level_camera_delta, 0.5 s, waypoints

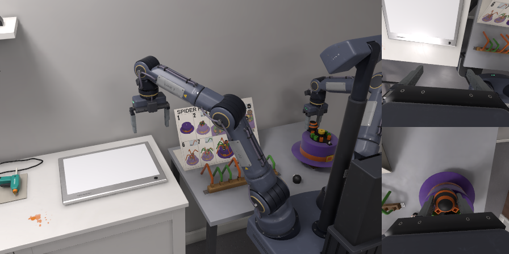R 608 883 1563, 0 100 0, 94 0 35, 54. L -144 645 1138, 0 100 0, 93 0 38, 110. Base. Camera 1048, 0 50 87, 100 0 0

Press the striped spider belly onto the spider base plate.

R500510500500500500490 L500500500500500500500 B500500500
